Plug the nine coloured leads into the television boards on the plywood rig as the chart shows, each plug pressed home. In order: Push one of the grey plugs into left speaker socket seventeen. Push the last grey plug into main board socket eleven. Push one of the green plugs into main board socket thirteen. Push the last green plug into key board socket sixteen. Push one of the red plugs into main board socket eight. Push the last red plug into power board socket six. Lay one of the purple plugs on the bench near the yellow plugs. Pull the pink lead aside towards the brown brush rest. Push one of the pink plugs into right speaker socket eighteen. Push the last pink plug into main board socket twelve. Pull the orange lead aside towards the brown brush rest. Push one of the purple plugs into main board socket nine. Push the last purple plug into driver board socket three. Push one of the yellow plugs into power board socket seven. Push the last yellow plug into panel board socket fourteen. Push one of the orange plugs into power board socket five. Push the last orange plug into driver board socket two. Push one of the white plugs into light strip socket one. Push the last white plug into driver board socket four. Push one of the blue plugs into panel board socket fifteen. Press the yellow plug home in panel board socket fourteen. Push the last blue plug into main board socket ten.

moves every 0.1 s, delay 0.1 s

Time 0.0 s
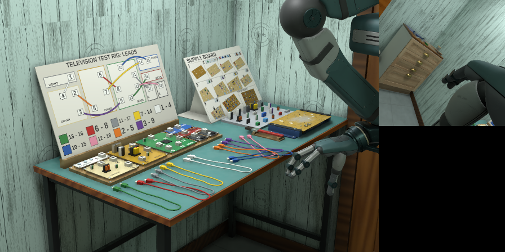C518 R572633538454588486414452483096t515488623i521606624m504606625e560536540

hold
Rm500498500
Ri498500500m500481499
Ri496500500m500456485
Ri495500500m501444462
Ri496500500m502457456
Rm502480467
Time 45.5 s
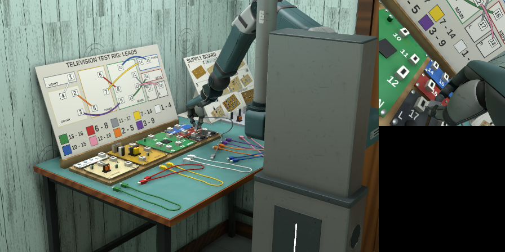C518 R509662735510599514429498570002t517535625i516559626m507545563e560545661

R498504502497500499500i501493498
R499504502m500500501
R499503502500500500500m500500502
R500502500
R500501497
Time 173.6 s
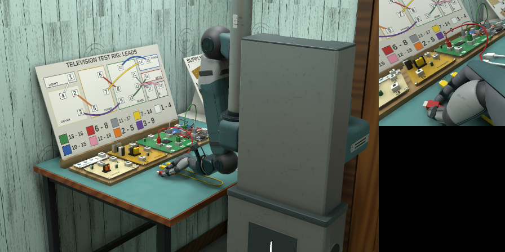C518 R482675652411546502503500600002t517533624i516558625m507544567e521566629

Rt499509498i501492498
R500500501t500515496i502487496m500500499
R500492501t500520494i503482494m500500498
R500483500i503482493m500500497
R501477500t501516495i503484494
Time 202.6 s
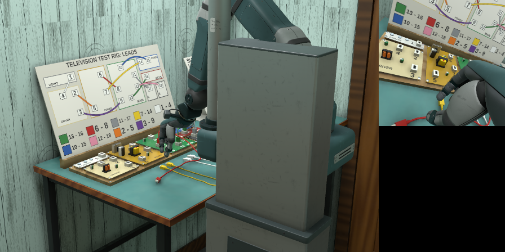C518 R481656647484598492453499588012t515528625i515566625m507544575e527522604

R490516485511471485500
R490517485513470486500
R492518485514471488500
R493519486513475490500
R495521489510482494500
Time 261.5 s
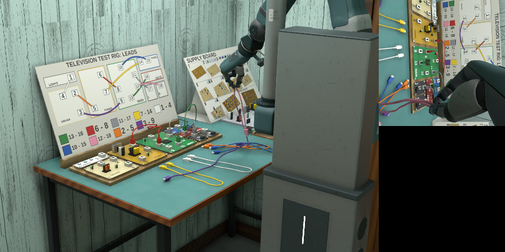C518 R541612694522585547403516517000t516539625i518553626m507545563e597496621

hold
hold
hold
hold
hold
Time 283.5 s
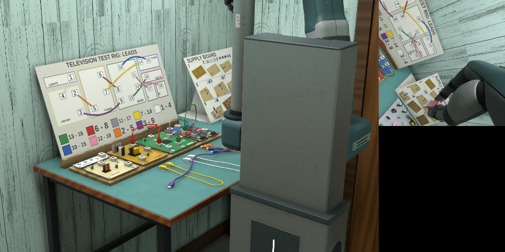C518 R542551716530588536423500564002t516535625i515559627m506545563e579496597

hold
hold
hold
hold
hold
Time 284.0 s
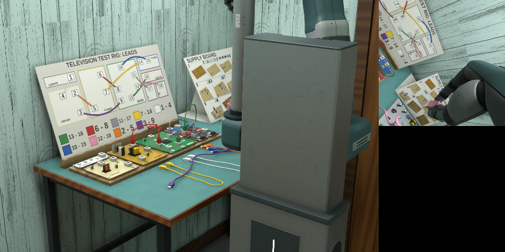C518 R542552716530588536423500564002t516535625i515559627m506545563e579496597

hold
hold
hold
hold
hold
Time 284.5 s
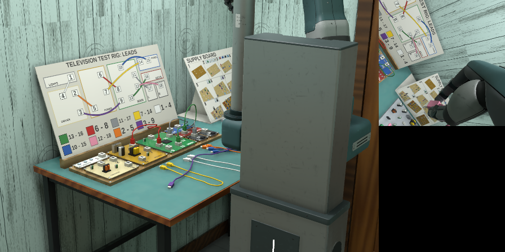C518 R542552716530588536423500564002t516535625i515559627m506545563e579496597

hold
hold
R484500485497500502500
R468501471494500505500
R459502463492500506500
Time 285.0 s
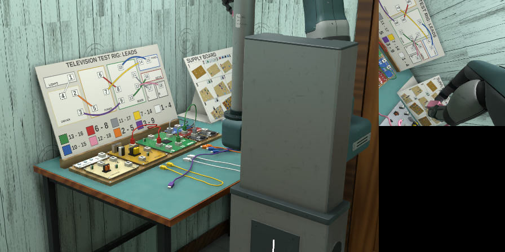C518 R536552710527591533423500564002t516535625i515559627m506545563e578496595

R459502462492500506500t500512496i502486495
R458502463492500506500t500514496i503485495
R457502462492500506500t500515495i503483494
R457503462492501506500t501517494i503482493
R460503464492501506500t502519493i503481492
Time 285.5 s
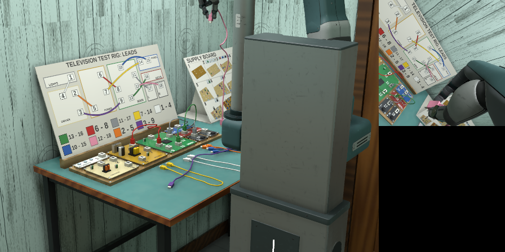C518 R515553692517597520423500564002t515535625i516558626m506545563e577495590

R474501477495501504500t502520493i503480492
R488500490
hold
Rt502514496i503485495
Rt502510497i502489497
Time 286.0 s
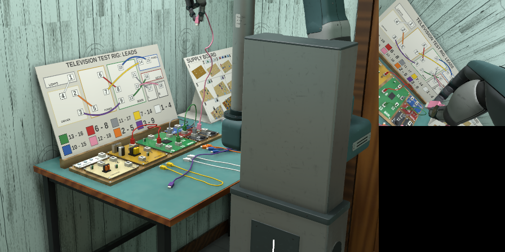C518 R508554686513598515423500564002t515535625i516558626m506545563e576495589

hold
R500500499
R499500499t501510497
R499499499500500500500
hold
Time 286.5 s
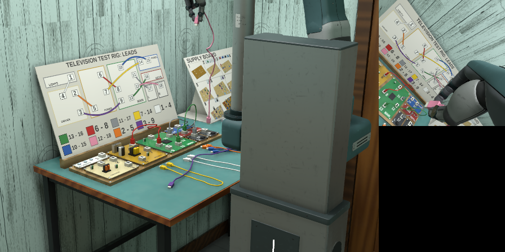C518 R507554685513598515423500564002t515535625i516559627m506545563e576495589

hold
hold
B502500500
B511500500
B525500500
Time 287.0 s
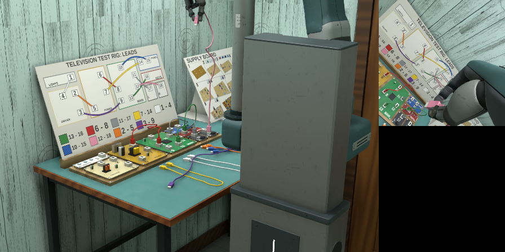C518 R508554686513598515423500564002t515535625i516559627m506545563e577495590

B540500501
B552500501
B558500502
B559500502
B554500502
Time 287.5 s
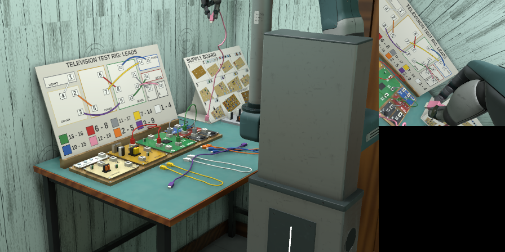C518 R526554708513598515423500564002t515535625i516559627m506545563e593495610

B544500501
B530500500
B515500500
hold
hold
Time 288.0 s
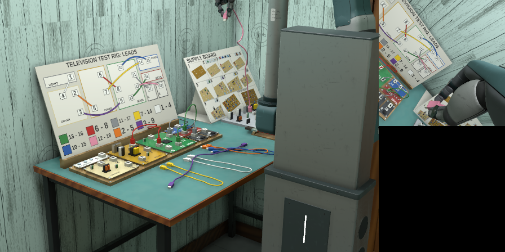C518 R533554716513598515423500564002t515535625i516559627m506545563e602495621

hold
hold
hold
hold
hold
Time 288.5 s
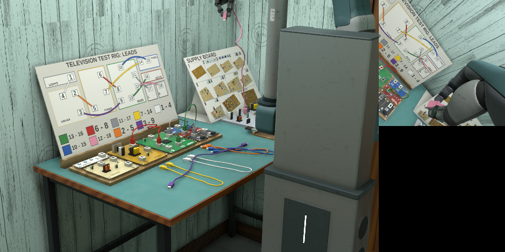C518 R533554716513598515423500564002t515535625i516559627m506545563e602495620

hold
hold
hold
hold
hold
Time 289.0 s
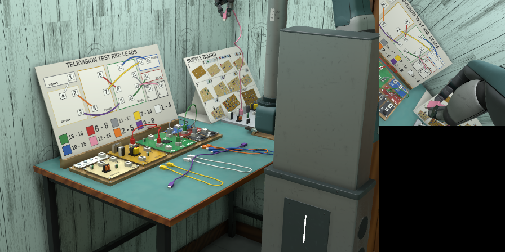C518 R533554716513598515423500564002t515535625i516559627m506545563e602495620

hold
hold
hold
hold
hold
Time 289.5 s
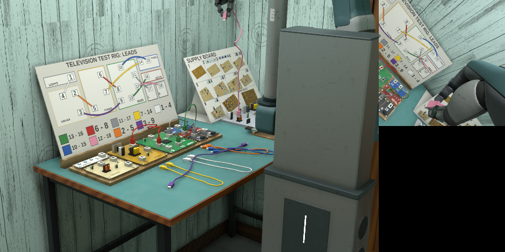C518 R533554716513598515423500564002t515535625i516559627m506545563e602495620

hold
hold
R495516495499500501500
R490532491498500501500
R487540489498500502500
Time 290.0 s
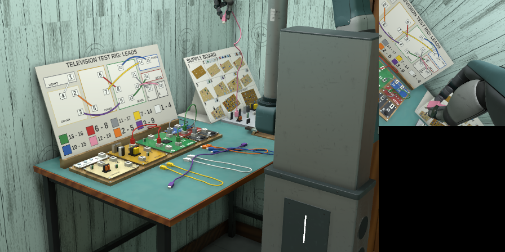C518 R531560714512598514423501564002t515535625i516559627m506545563e601495621

R488539490498500502500
R491540492
R495540497
R501539505501500500500
R507539512502500499500
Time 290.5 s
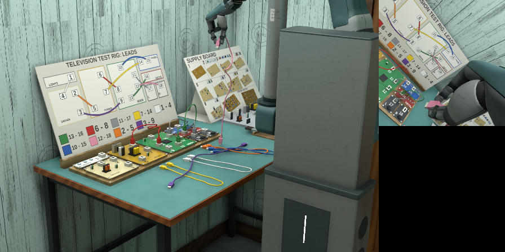C518 R527581712511599512423500564002t515535625i516559627m506545563e597497625

R510540521503500498500
R511543528503500498500
R508545534503501498500t502511497i502488496
R504546536503501498500t502513496i502486495
R499547536503501499500t502515495i502484494
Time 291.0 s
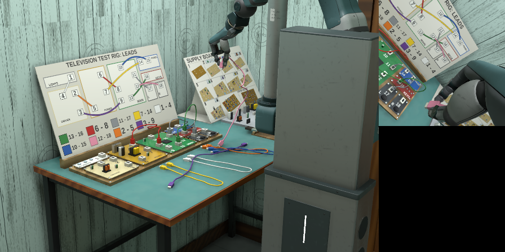C518 R532603727515598516424501564002t515535625i516558627m506545563e590503640

R494549535503501501500t502517495i502483494
R491552533503502502500t502518494i503482493
R489553530502504503500t503520493i504480492
R487552526502504505500
R487551522502504505500
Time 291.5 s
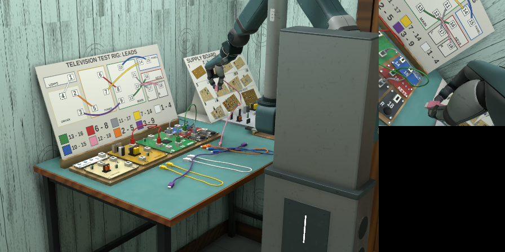C518 R527630743512598519427496568001t516535625i519558627m506545563e579520660

R487549517501503504500
R488545512501502504500
R490539506
R491535501
R492533498t505519493i499480491
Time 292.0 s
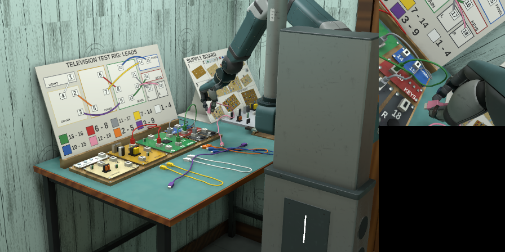C518 R522652748508598519429492570001t514535625i520558627m506545563e572537670

R492531497500499501500t505514496i498485494
R495520498t505510497i498489496
Ri502490497
Rt501511497
hold
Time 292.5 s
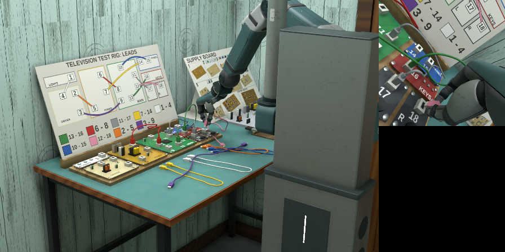C518 R520661748508598519429492570002t518534625i516558626m506545563e570544672

hold
hold
R500502502495500496500
R500504504490500493500t500510497i501490497m500500501
R499505505492500494500
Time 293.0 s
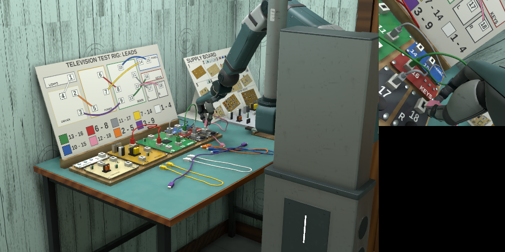C518 R520662748512598513428500570002t518534625i516559626m506545563e569545673

R499504503t500509497i501491497
R499503502m500500501
R499503501500500500500t499508498
R500502500m500499502
R500502497t500509497
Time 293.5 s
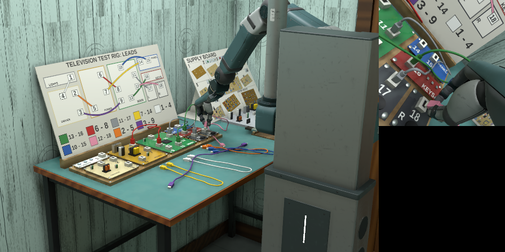C518 R519663749514599510428503570002t516534625i516558626m506545564e569548674

R499501496t501511497i502490497
R497500495500499500500t501512497i502488497m500501499
R496501495t501512497i502487496m500501498
R496501496500499500500t501511497
R496501496t502512496i502486495
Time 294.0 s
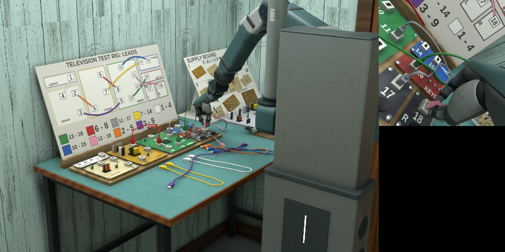C518 R518663748514599510428503569002t515535625i516559627m506545564e568547673

R496501496500499500500t502513496m500500499
R497501497t502515495i502485494
Rt502514496i502487496
R501501500t502515495i502485495
R502501500
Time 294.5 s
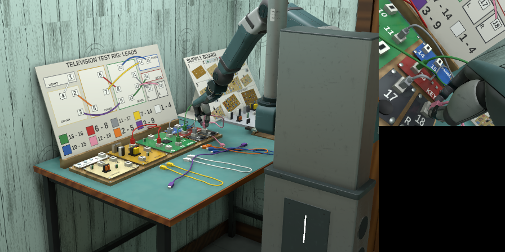C518 R517663747514598510427503568002t515535625i516558626m506545563e568547673

hold
R500501500
hold
hold
hold
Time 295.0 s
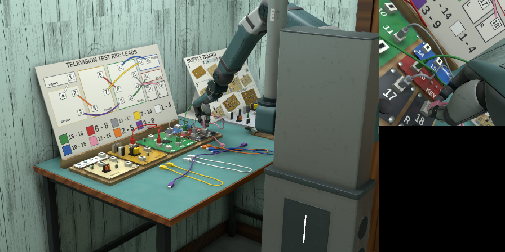C518 R517663747514598510427503568001t515535625i516559626m506545563e568547673

hold
R500501500497505502500t503515495i503484494
R500501501496508504500
R502502500499504502500i503483494
R502502499502498499500
R502502498501500501500
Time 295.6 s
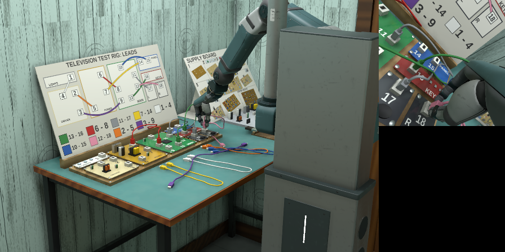C518 R518663747512599508430502572001t515535625i516558626m506545563e568547673

R501503499499505504500
R500503500501503504500
R500503501504499501500
R501504499505496500500
R502504497505496500500
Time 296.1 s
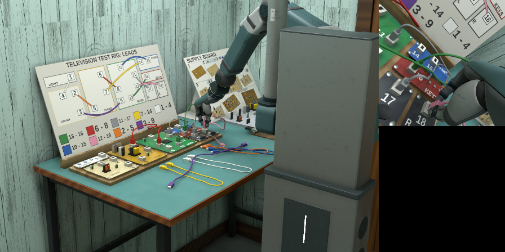C518 R518664747508599512431497572001t515535625i516558626m506545563e568547673

R501504498503500502500
R501505500501503503500
R501505501500503503500
hold
hold
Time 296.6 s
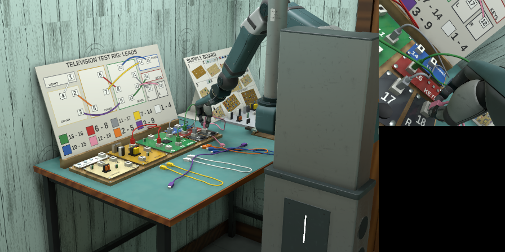C518 R518664747505599515432492573001t515535625i516558626m506545563e569546673

R499505500500499499500t503517494i503482493
R498506499501498499500t503519493i503480492
R499507499500501501500
R502507500498504503500t504519493
R503507500499501501500t503519493
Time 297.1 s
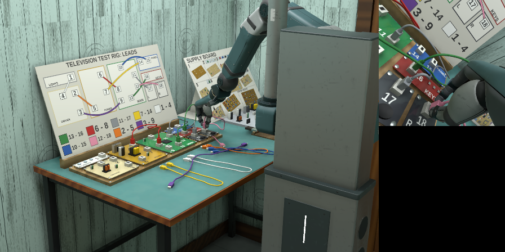C518 R517664747504599516433491574001t514535624i516558626m506545563e568547673

R503507499501498498500
R501508499500499499500
R500508500498502501500
R499508500499501501500
R499508500500499499500
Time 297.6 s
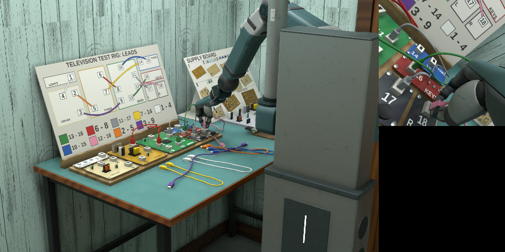C518 R518665747503599516434490574001t513536624i515559626m506545563e568547673

R500508499
hold
hold
R502505499
R502501499
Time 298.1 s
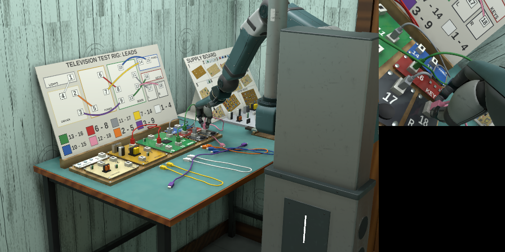C518 R518665747504599516433491573001t513536624i516559626m506545563e568547673

R503501500500499499500
R503501500501499499500
R502502500500500500500
R501502501499502501500
R500502501498502501500
